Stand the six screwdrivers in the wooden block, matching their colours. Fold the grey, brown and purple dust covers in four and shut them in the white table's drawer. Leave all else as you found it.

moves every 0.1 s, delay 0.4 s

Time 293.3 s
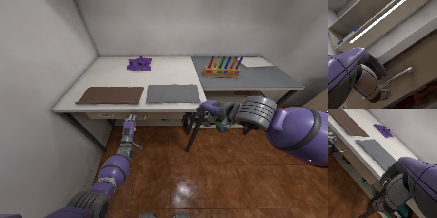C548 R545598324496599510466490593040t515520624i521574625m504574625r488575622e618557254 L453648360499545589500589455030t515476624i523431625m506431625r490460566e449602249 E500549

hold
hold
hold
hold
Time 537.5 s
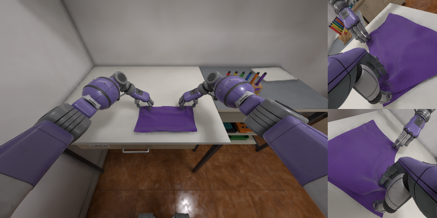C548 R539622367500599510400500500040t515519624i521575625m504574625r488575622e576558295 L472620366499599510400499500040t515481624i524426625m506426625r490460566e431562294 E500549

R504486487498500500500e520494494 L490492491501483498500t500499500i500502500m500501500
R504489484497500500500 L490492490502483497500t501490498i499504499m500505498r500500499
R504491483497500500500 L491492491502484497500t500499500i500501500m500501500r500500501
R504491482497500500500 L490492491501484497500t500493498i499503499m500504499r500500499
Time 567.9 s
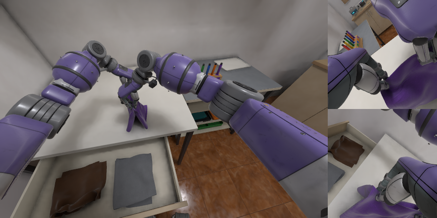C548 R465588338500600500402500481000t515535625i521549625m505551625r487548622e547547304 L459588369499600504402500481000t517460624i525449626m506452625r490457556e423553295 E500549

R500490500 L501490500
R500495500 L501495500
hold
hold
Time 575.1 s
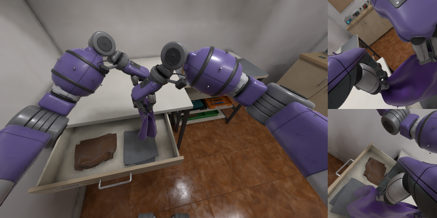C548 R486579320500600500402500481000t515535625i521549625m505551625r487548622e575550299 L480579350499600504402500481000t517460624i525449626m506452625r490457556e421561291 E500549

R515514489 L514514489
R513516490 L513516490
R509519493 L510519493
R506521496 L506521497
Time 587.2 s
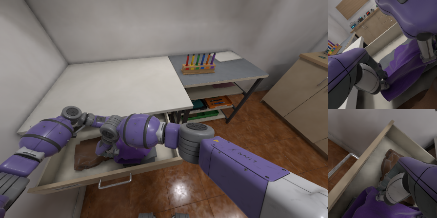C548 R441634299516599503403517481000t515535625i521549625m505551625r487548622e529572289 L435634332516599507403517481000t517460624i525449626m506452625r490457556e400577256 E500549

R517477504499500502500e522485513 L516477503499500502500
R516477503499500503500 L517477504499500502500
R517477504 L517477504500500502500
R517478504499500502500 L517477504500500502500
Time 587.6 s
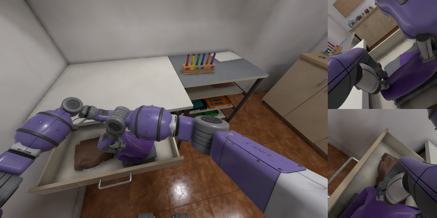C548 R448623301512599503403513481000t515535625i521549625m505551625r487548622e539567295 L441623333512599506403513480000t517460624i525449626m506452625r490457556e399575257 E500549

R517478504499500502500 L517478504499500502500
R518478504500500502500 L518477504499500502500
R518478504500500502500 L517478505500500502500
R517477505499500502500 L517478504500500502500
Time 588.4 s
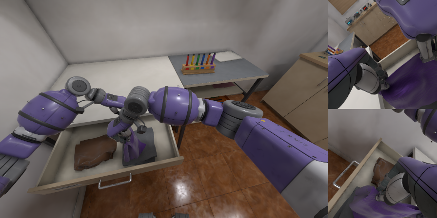C548 R463603304505600502402505481000t515535625i521550625m505551625r487548622e557560299 L456603336505600505402506480000t517460624i525449626m506452625r490457556e402571267 E500549

R515477506500500502500 L515477506
R514477505 L515477506500500501500
R515477506499500501500 L514476507499500502500
R514476508 L514476508
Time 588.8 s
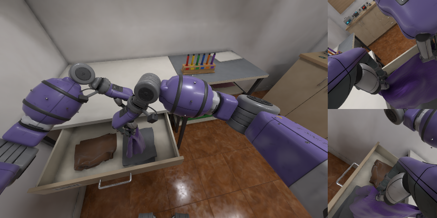C548 R469593306502600501402502481000t515535625i521550625m505551625r487548622e564556299 L463593339503600504402503480000t517460624i525449626m506452625r490457556e405567275 E500549

R513477510 L513477510
R512477512 L512477512
R512478512 L511478512
R510480511 L510480511
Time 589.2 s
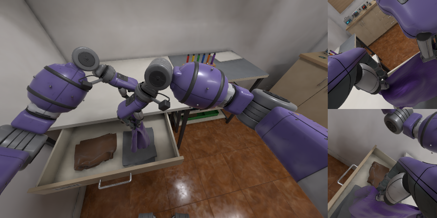C548 R476583309500600500402500481000t515535625i521550625m505551625r487548622e569552300 L469582342500600503402501480000t517460624i525449626m506452625r490457556e410563282 E500549

R509483509 L509483509
R506487507 L507487507
R504492505500500500500 L504491505
R502496502
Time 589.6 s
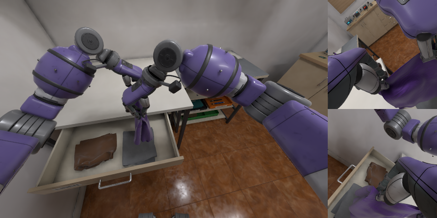C548 R481573314500600500402500481000t515535625i521550625m505551625r487548622e571547301 L474572346500600503402501480000t517460624i525449626m506452625r490457556e416558289 E500549

L500499501
R500499500 L500500500
hold
R500500500
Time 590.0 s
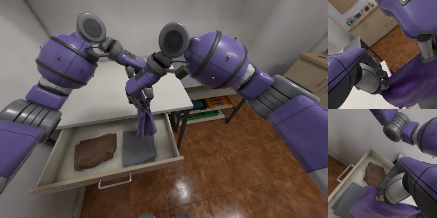C548 R484568317500600500402500481000t515535625i521550625m505551625r487548622e572544301 L477567349500600503402501480000t517460624i525449626m506452625r490457556e419555292 E500549

hold
hold
hold
hold
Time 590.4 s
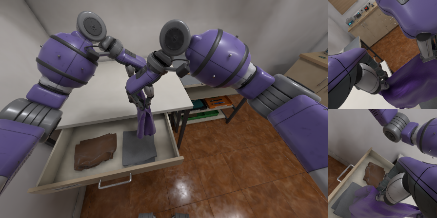C548 R484568317500600500402500481000t515535625i521550625m505551625r487548622e572544301 L477567349500600503402501480000t517460624i525449626m506452625r490457556e419555292 E500549

hold
hold
hold
hold
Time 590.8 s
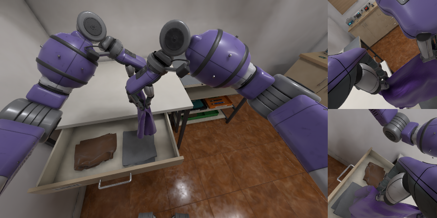C548 R484568317500600500402500481000t515535625i521550625m505551625r487548622e572544301 L477567349500600503402501480000t517460624i525449626m506452625r490457556e419555292 E500549

hold
B503501500
B513503501
B527506502
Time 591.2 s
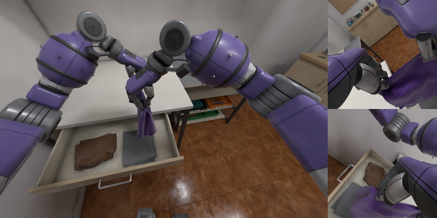C548 R484568317500600500402500481000t515535625i521550625m505551625r487548622e572544301 L477567349500600503402501480000t517460624i525449626m506452625r490457556e419555292 E500549

B540510503
B550512504
B555513504
B556514504
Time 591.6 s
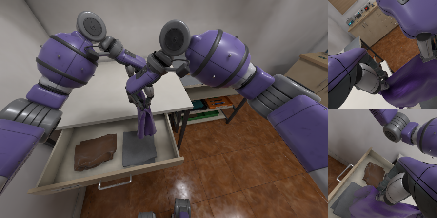C548 R484567317500600501402500481000t515535625i521550625m505551625r487548622e571544305 L477567349500600504402501480000t517460624i525449626m506452625r490457556e418555295 E500549

B551513504
B544511504
B532507503
B518504501
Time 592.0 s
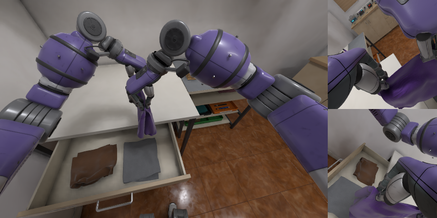C548 R484568317500600500402500481000t515535625i521550625m505551625r487548622e571544304 L477567349500600503402501480000t517460624i525449626m506452625r490457556e418555295 E500549

hold
hold
hold
hold
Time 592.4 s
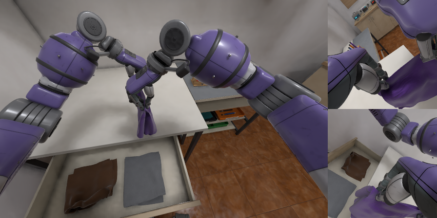C549 R484568317500600500402500481000t515535625i521550625m505551625r487548622e572544301 L477568349500600503402501480000t517460624i525449626m506452625r490457556e419555292 E500549

hold
hold
hold
hold
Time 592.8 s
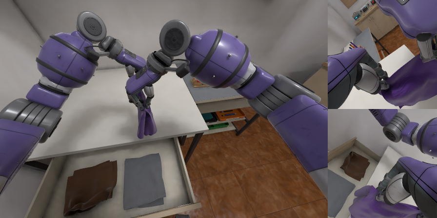C548 R484568317500600500402500481000t515535625i521550625m505551625r487548622e572544302 L477567349500600503402501480000t517460624i525449626m506452625r490457556e419555293 E500549

hold
hold
hold
hold
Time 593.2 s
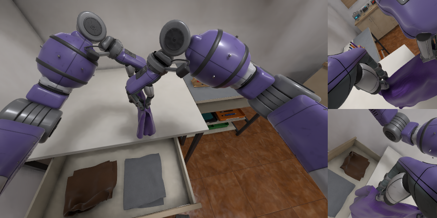C548 R484568317500600500402500481000t515535625i521550625m505551625r487548622e572544301 L477567349500600503402501480000t517460624i525449626m506452625r490457556e419555292 E500549

hold
hold
hold
hold
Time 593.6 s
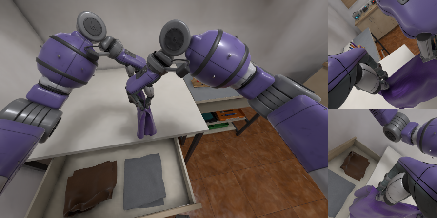C548 R484568317500600500402500481000t515535625i521550625m505551625r487548622e572544301 L477567349500600503402501480000t517460624i525449626m506452625r490457556e419555292 E500549

hold
hold
hold
hold
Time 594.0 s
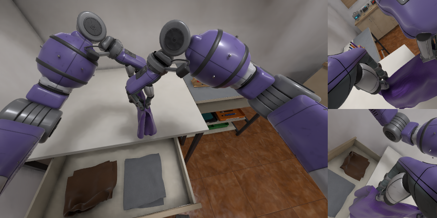C548 R484568317500600500402500481000t515535625i521550625m505551625r487548622e572544301 L477567349500600503402501480000t517460624i525449626m506452625r490457556e419555292 E500549

hold
hold
hold
hold
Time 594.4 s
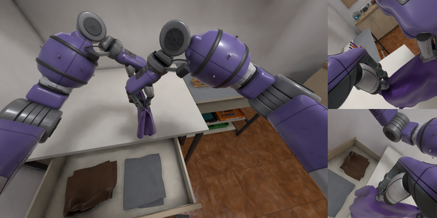C548 R484568317500600500402500481000t515535625i521550625m505551625r487548622e572544301 L477567349500600503402501480000t517460624i525449626m506452625r490457556e419555292 E500549

hold
hold
hold
R501500501 L501500501
R504500505 L504500505
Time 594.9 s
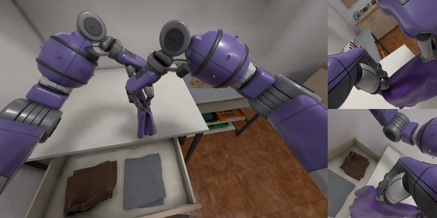C548 R484568317500600500402500481000t515535625i521550625m505551625r487548622e572544301 L477567349500600503402501480000t517460624i525449626m506452625r490457556e419555292 E500549

R507500511501500500500 L507500510501500500500
R510501516502501500500 L511501516502501501500
R513501519503501501500 L514501519503501501500
R514500521 L515500520503500501500
R514500522502500500500 L515501521503500501500
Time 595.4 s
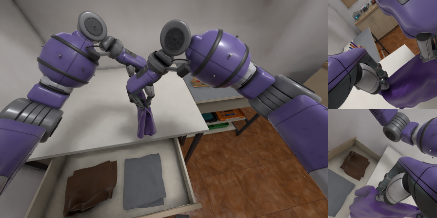C548 R485568319500600500402500481000t515535625i521550625m505551625r487548622e573544301 L478567351500600503402501480000t517460624i525449626m506452625r490457556e421554294 E500549

R513500521503500500500 L514501521503501500500
R513501521503501501500 L514501521503501500500
R513501520503501501500 L514500520503500501500
R514501521503500500500 L515500520503500501500
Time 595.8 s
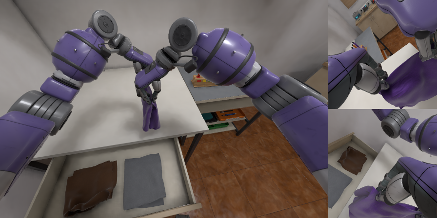C548 R490568327499600503402500482000t515535625i521550625m505551625r487548622e575544300 L484568359498600507402500481000t517460624i525449626m506452625r490457556e428551298 E500549

R514501521503500500500 L514501520503501501500
R513502521503501500500 L514503521504501500500
R511506521503501500500 L512506521504500501500
R509509521504500501500 L510508521504500501500
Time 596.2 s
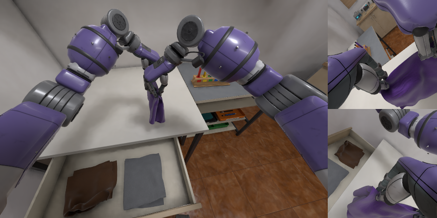C548 R496568337498600508402500482000t515535625i521550625m505551625r487548622e576544300 L490568368498599511402500482000t517460624i525449626m506452625r490457556e437547302 E500549

R508511521504500501500 L509510521505500500500
R508512519504500500500 L508512520505500500500
R507516512503500500500e503504498 L507515513504500501500
R506519503e507507495 L507519504
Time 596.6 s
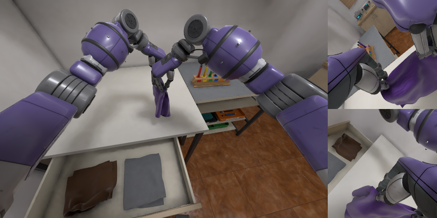C548 R501570346498599512401500483000t515535625i521550625m505551625r487548622e576544300 L496570378497599515402500483000t517460624i525449626m506452625r490457556e447541305 E500549

R506518493499500500500 L506519494499500500500
R505514485497500499500 L505515486496500499500
R505510479495500499500 L504511480495500499500
R504506477493500499500 L503506477494500499500
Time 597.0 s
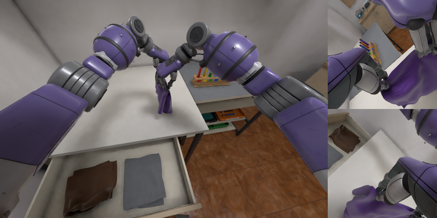C548 R505576353497599517402500483000t515535625i521550625m505551625r487548622e577546299 L499576385496598521402500483000t517460624i525449626m506452625r490457556e454540305 E500549

R500505477492500499500 L501505477493500499500
R496506479493500498500 L497506478493500498500
R490508482494500498500 L490508482494500498500
R485509486496500498500 L485509486495500498500
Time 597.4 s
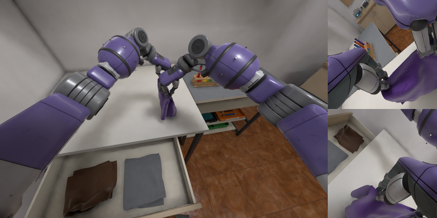C548 R507582346498599511402500483000t515535625i521550625m505551625r487548622e581550296 L501582378497599515402500483000t517460624i525449626m506452625r490457556e449548303 E500549

R489505493498500499500 L489505493
R496502498
hold
hold
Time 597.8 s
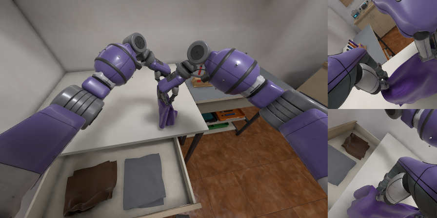C548 R504585337501600502402501483000t515535625i521550625m505551625r487548622e580552296 L499585369500600506402501482000t517460624i525449626m506452625r490457556e443555301 E500549

hold
hold
R490503498500500499500 L490504498500500499500
R480507497500500498500 L480508496500500498500
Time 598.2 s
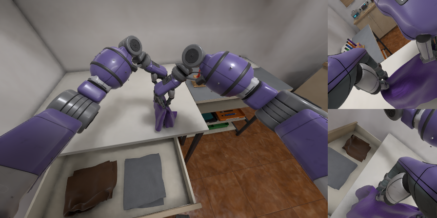C548 R502586336501600501402502483000t515535625i521550625m505551625r487548622e579552296 L497586368501600505402501482000t517460624i525449626m506452625r490457556e442555300 E500549

R475509496500500498500 L474510496500500498500
R475510497501500498500e483499506 L475509497500500498500e481506492
R478512497501500498500 L478511497500501497500e482506492
R479512498501500498500 L479513497500500497500
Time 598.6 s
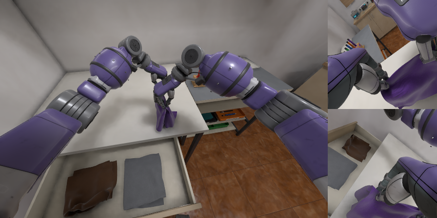C548 R499587335502600500402502483000t515535625i521550625m505551625r487548622e576553297 L494587367501600505402502482000t517460624i525449626m506452625r490457556e438557299 E500549

R479513498500500497500 L479514498500500498500
R479514498500500497500 L479514498501500498500
R479515497501500498500 L479516498501500497500
R480517497501500498500 L480516498500500497500
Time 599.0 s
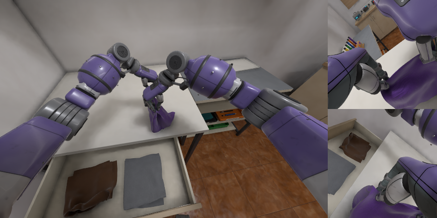C548 R489592334506600501402506483000t515535625i521550625m505551625r487548622e568553300 L484592366505600505402506483000t517460624i525449626m506452625r490457556e431561295 E500549

R481517498501500498500 L481517498500500498500
R482517498501500498500 L481518498500500498500
R482517498500500498500 L481517498500500498500
R481517498500500498500 L481518498501500498500
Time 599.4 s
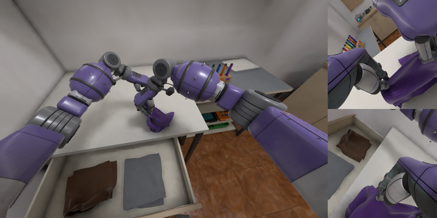C548 R480598333510599502402510482000t515535625i521550625m505551625r487548622e560555301 L475598365509599506402510483000t517460624i525449626m506452625r490457556e426564291 E500549

R482517499501500498500 L482517499501500498500
R482518499501500498500 L482518498500500498500
R482518498501500497500 L482518498500500498500
R482518498e478497499 L482518499501500497500
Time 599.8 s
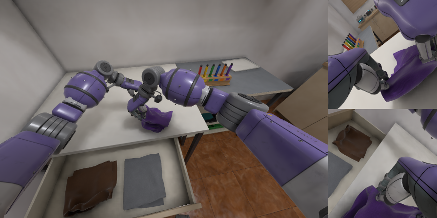C548 R472606332513599502402513483000t515535625i521550625m505551625r487548622e551557300 L467606364513599506402514483000t517460624i525449626m506452625r490457556e423567288 E500549

R481517498501500498500e478493500 L482518498
R482516499501500498500e477493499 L482516498500500498500
R483514498e478495498 L483514498
R486510499500501499500 L486511499
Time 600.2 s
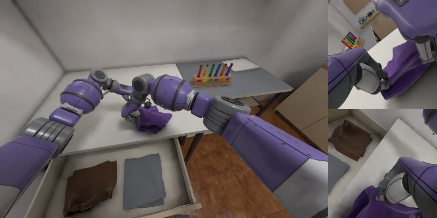C548 R464614331517598503403518483000t515535625i521550625m505551625r487548622e541558299 L459614363516598507403517483000t517460624i525449626m506452625r490457556e422568286 E500549

R489509499 L489509499500500499500
R492507499 L493506500
L496503500
R499501500
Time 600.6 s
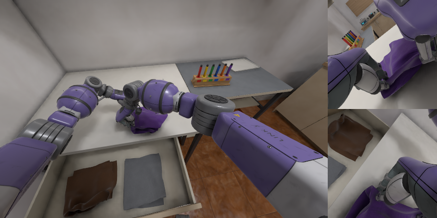C548 R457621331520598504404520483000t515535625i521550625m505551625r487548622e531556298 L451621362519598507404520483000t517460624i525449626m506452625r490457556e422568287 E500549

hold
hold
hold
hold
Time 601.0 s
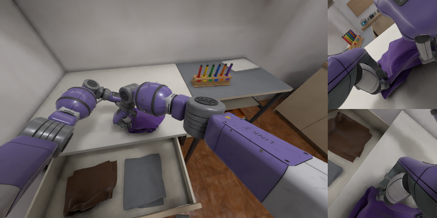C548 R454623330520598503404521483000t515535625i521550625m505551625r487548622e528556297 L448623362520598507404521483000t517460624i525449626m506452625r490457556e422568287 E500549

hold
R497500499500500499500 L497500500
R494500499501499498500 L493500500501501499500
R491500498 L490500499501501498500
R489501497500500498500 L489501499501500498500
R488501497500500498500 L489501498500500498500
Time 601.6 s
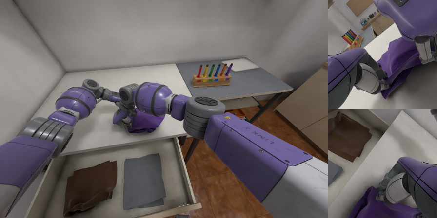C548 R454623330521598503404521483000t515535625i521550625m505551625r487548622e527556297 L448623362520598507404521483000t517460624i525449626m506452625r490457556e422567287 E500549

R488501498501500498500 L489501498500500498500
R490502498501500498500 L490501498501500498500
R491502498 L491502498
R493501498500500499500 L493502499500500499500
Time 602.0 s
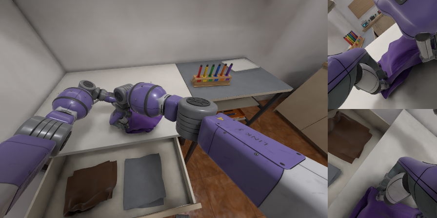C548 R449623329524597504404524483000t515535625i521550625m505551625r487548622e520555295 L443623362523597508404524483000t517460624i525449626m506452625r490457556e421566288 E500549

R496501498 L496501500
L498500500
hold
R500500500
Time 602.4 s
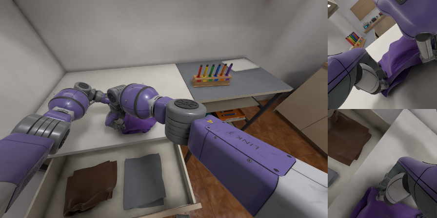C548 R445624329526597505405526483000t515535625i521550625m505551625r487548622e514554292 L440624361525596509405526483000t517460624i525449626m506452625r490457556e421564289 E500549

hold
Rt507547473i497474485 Lt505455472i492523488m497522485
Rt505535483i498484492m500495496r500505501 Lt503468483i495513493m498512491r500500502
Rt501508496i500505499m499510500r500511500 Lt499496496i499494499m500491498r500502506
Rt500487499i500520500m499517500r499521500 Lt498517500i501481500m500481499r500503507
Rt500483500i500521501m500517501r500516499 Lt498522500i502481499m499477500r500501506
Rt500480501i499520500m500515501r501510499 Lt497524501i501483499m500479501r500500505
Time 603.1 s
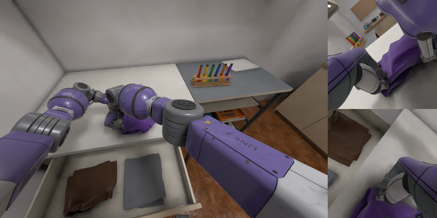C548 R445624328526596505405526483000t515536625i521550625m505551625r487548622e513554291 L439624361525596509405526483000t517460624i525449626m506452625r490457556e421564289 E500549

Rt500492500i500508499m500507500r501507500 Lt499510501i500494500m500491501r500500503
Rt500499500i500501499 Lt500501501m500498501
Rr500503500
hold
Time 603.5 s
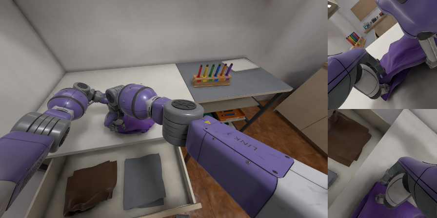C548 R445624328526596505405526483029t515525624i521569626m504568625r487568622e513554291 L439624361525596509405526483028t515475624i524430625m506432624r490460563e421564289 E500549

Lm500501500
hold
hold
hold
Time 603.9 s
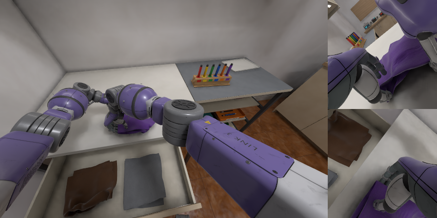C548 R445624328526596505405526483037t515521624i521572625m504573625r487573622e513554291 L439624361525596509405526484037t515479625i524427625m506427625r490460566e421564289 E500549

hold
L500500499
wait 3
R500492501500500501500e506494506 L498492500
R501483501500500503500t500503500i500498500m500498500r500497500 L496483500t500497500i500503500m500503500
R505476501499502505500t501507499i500497500m500499500r500496500 L495476498499498501500t500494499i500502500m500502500
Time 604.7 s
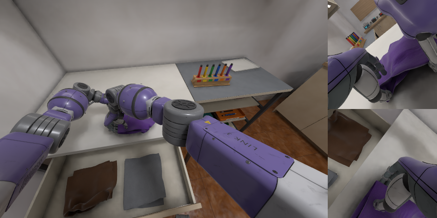C548 R445624328526596505405526483037t515521624i521572625m504573625r487573621e513554292 L439624361525596509405526484036t515479625i524427625m506428625r490460566e421564289 E500549

R509473501499505506500t502523494i500489498m500494499r500496500 L495474495498496502500t501487497i499506499m500506498r500500498
R516479502500509506500t500501500i500501500m500501500r500499500 L494480490497492504500t500499500i500502500m500501500r500500501
R523485503500513507500t500509498i500494499m500496499r500496500 L495486485496487506500r500500501e471509469
R526490503500515507500t499489503i500504501m500500501r500501500 L497490483496486506500r500500501
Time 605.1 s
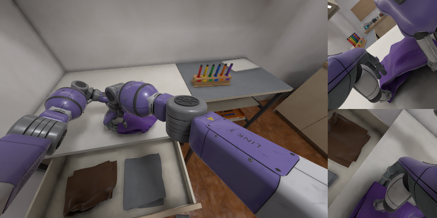C548 R445619328523597505404524483034t515522624i521571625m504572625r487571621e520551296 L438619360525596509405526483034t515477625i524429625m506429625r490460566e417565285 E500549

R525490503500515507500 L497489484496486506500t500503500i500499500
R526490503500515506500m500501501e542498504 L496490484495486506500
R526490503500515506500e541497501 L496490484495485507500
R525491503500515506500e537499499 L497490484496485506500
